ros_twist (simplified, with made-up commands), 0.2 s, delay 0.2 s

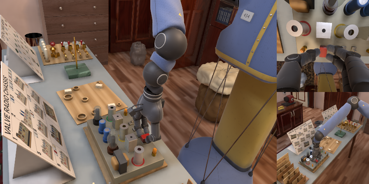R 765 148 91, -1 -4 -100, 1 -100 4, 15, tips 0 -18 175, 15 20 178, -15 19 178. Base. Camera 1089 617 651, -42 -72 -55, -89 46 8

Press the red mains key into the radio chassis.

twist: {linear: {x: -0.001, y: -0.001, z: -0.003}, angular: {x: 0.00, y: 0.00, z: 0.00}}
gripper: {position: 0.000}
thumb: {thumb_x: 0.000, thumb_y: 0.000, thumb_z: 0.000}
index: {index_x: 0.000, index_y: 0.000, index_z: 0.000}
middle: {middle_x: 0.000, middle_y: 0.000, middle_z: 0.000}
cmd_vel: {linear: {x: 0.000, y: 0.000}, angular: {z: 0.00}}
